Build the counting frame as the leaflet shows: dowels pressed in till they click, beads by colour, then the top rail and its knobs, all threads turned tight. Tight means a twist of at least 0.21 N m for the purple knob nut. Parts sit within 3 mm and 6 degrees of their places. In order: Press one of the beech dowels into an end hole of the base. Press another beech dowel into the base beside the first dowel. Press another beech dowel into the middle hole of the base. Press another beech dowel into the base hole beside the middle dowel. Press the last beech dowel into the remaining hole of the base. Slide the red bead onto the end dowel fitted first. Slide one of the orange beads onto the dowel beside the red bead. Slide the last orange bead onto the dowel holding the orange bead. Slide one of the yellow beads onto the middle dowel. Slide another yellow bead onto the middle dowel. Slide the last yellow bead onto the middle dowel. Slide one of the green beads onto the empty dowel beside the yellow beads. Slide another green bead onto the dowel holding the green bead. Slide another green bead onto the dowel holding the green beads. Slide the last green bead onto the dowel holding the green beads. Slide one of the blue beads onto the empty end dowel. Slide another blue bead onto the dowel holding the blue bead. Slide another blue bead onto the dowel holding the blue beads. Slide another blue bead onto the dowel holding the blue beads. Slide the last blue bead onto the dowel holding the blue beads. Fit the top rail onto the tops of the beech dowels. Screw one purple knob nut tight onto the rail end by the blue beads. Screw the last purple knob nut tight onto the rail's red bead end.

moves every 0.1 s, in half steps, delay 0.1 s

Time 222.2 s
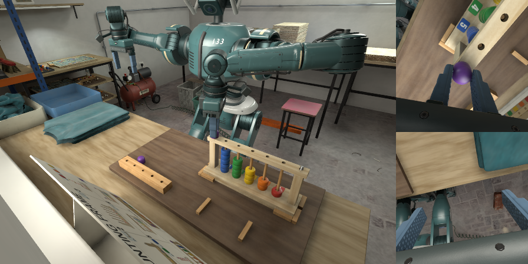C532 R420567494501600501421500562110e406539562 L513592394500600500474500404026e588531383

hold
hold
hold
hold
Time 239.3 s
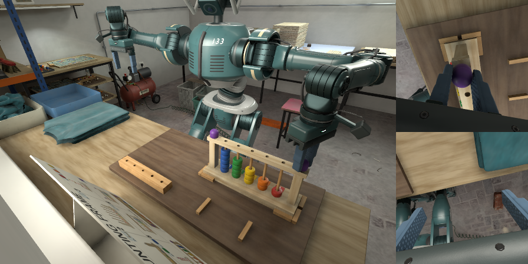C532 R420567494501600501421500562110e406539562 L566593354501600500408501461027e622546403

L500500500502614500500
L500500500500598500500
L500500500500578500510
L500500500500546500500
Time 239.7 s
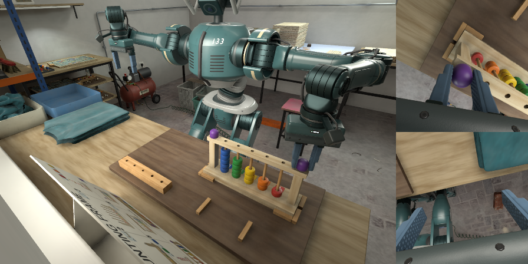C532 R420567494501600501421500562110e406539562 L566593354501600500411501545027e622546403

hold
L500500500
L500500500500496498500
L500500500500470500500
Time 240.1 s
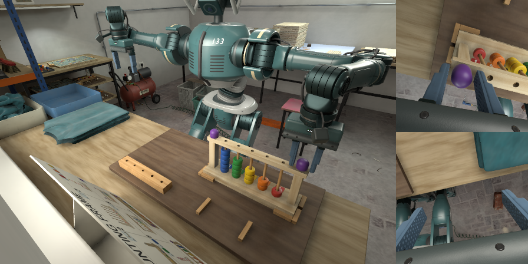C532 R420567494501600501421500562110e406539562 L566593354501600500417501556037e622546403

L500500500500438500500
L500500500500408500500
L500500500498392500500
L500500500498384500500
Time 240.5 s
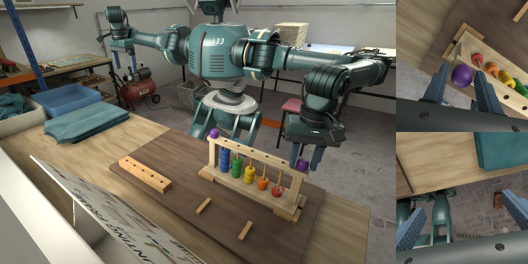C532 R420567494501600501421500562110e406539562 L566593354501600500400501509037e622546403

L500500500500382500500
L500500500500382500500
L500500500498382500500
L500500500498382500500
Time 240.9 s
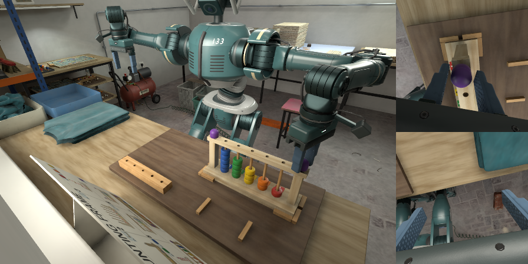C532 R420567494501600501421500562110e406539562 L566593354502600500428501431037e622546403

L500500500500382500500
L500500500500382502500
L500500500498382500500e500498500
L500500500498382500500
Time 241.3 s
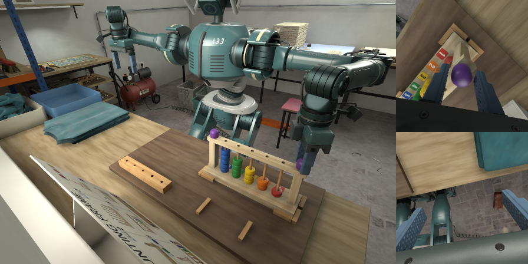C532 R420567494501600501421500562110e406539562 L566593354501600500506500400037e622546403

L500500500498382500500
L500500500500382500500
L500500500500382500500
L500500500500382500500
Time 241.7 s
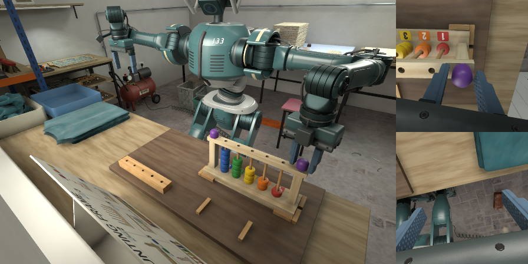C532 R420567494501600501421500562110e406539562 L566593354501600500580499440037e622546403

L500500500498382500500
L500500500498382500500
L500500500498382500500
L500500500500382500500
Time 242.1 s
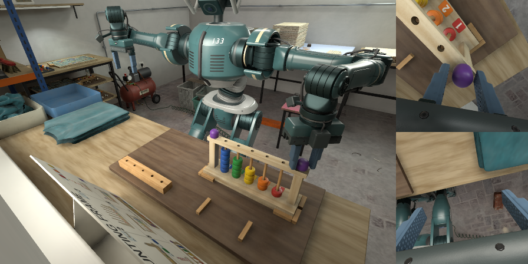C532 R420567494501600501421500562110e406539562 L566593354501600500598499522037e622546403

L500500500500382500500
L500500500500382500500
L500500500498384500500
L500500500498398500500
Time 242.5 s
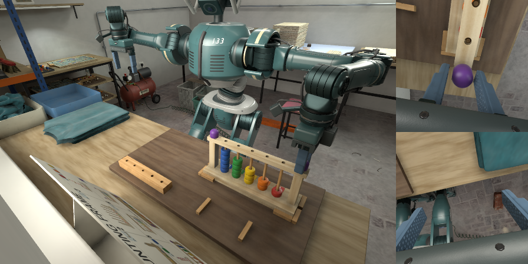C532 R420567494501600501421500562110e406539562 L566593354501600500547499588037e622546403

L500500500500420500487
L500500500500452500500
hold
hold
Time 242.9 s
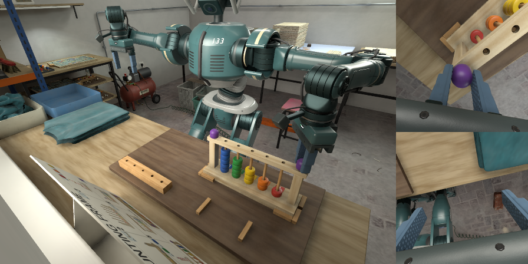C532 R420567494501600501421500562110e406539562 L566593354502600500501500600027e622546403

hold
hold
L500500498500532500500
L500500498500566500500
L500500500500592500500
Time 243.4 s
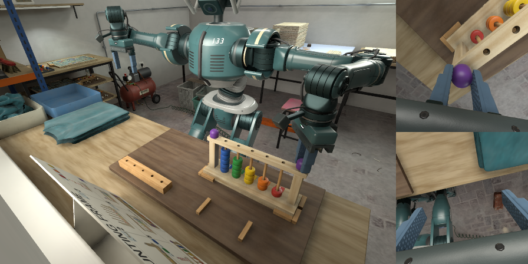C532 R420567494501600501421500562110e406539562 L566593354501600500515500599027e622546403

L500500500500608500500
L500500500502616500500
L500500500502618500500
L500500500502618500500
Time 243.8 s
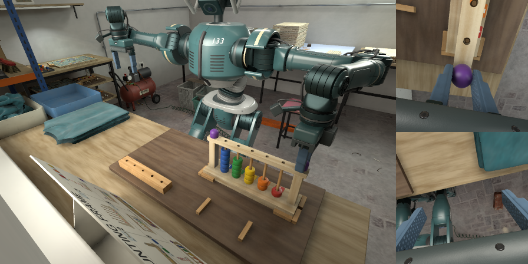C532 R420567494501600501421500562110e406539562 L566593354501600500581499559027e622546403

L500500500500618500500
L500500500500618500500
L500500500500618500500
L500500498500618498500
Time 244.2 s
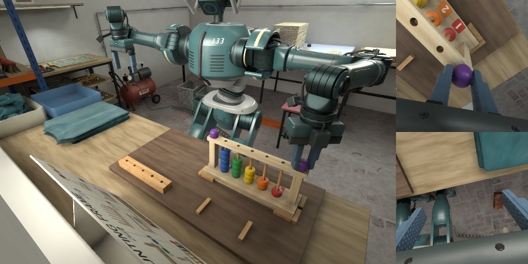C532 R420567494501600501421500562110e406539562 L566593354501600500597499477027e622546403

L500500498500618498500
L500500500500620498500
L500500500502620500500
L500500500502618500500
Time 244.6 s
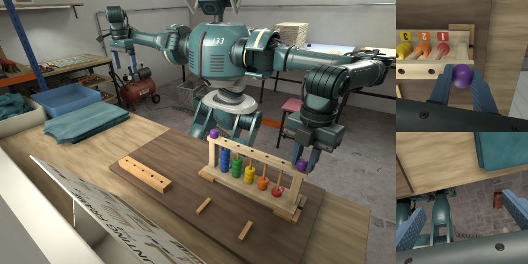C532 R420567494501600501421500562110e406539562 L566593354501600500545499411027e622546403

L500500500500618500500
L500500500500618500500
L500498500500618500500
L498498500500618500500
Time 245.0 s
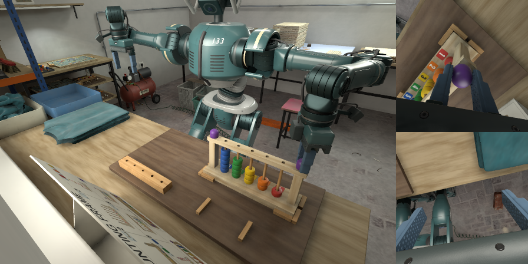C532 R420567494501600501421500562110e406539562 L566593354501600500462500407027e622546403

L500498500500618498500
L500498500501618498500
L500498500502618500500
L500498500502618500500
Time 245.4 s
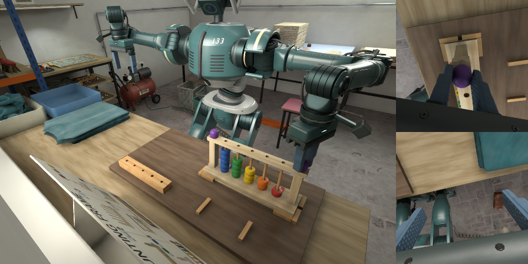C532 R420567494501600501421500562110e406539562 L566593354501600500409501459027e622546403

L500498500500616500500
L500498500500602498500
L500498500500580498510
L500498500500546500500
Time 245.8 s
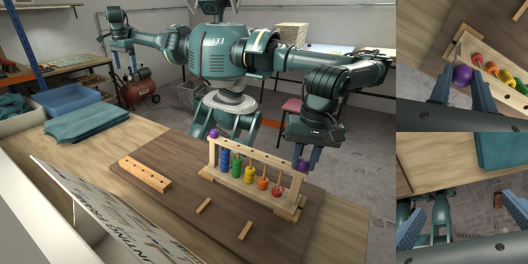C532 R420567494501600501421500562110e406539562 L566593354501600500411501545027e622546403

L500498500500518500500
hold
L500502500500494500500
L500500500500468500500
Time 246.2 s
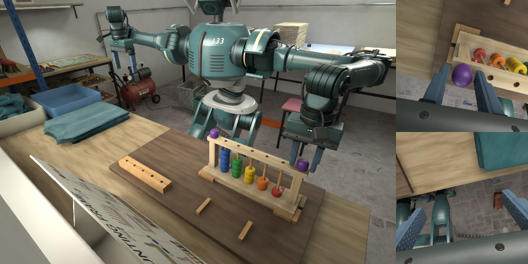C532 R420567494501600501421500562110e406539562 L566593354501600500417501556037e622546403

L500500500500438500500
L500500500500410500500
L500502500500392500500
L500500500500384500500
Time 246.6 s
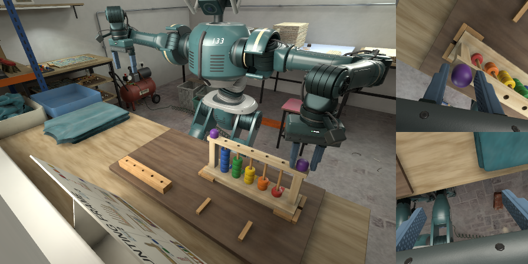C532 R420567494501600501421500562110e406539562 L566593354501600500400501509037e622547403

L500500500500382500500
L500500500498382500500
L500500500498382500500
L500500500500382500500
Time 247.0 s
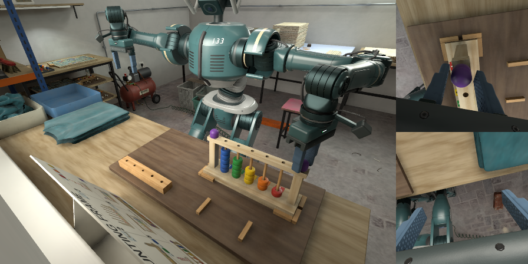C532 R420567494501600501421500562110e406539562 L566593354501600500428501431037e622547403

L500500500500382502500
L500500500498382500500
L500500500498382500500
L500500500500382500500
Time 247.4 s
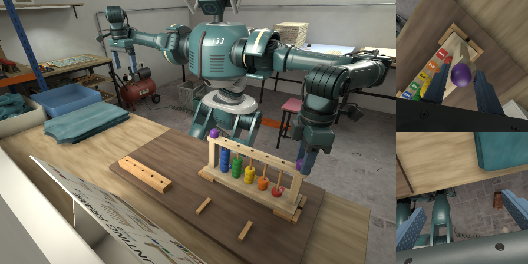C532 R420567494501600501421500562110e406539562 L566593354501600500506500400037e622547403

L500500500500382500500
L500500500498382500500
L500500500498382500500
L500500500500382500500
